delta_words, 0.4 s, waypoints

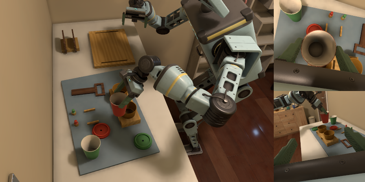R 24 737 1193, -4 7 -100, -100 -7 4, 110. L -35 800 703, -56 81 -16, -27 0 96, 76. Base. Camera 1006, 4 73 68, 100 -5 0

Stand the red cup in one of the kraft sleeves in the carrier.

R right 0 L left 2 down 10 away 157 cw 13 close 1 B500500500
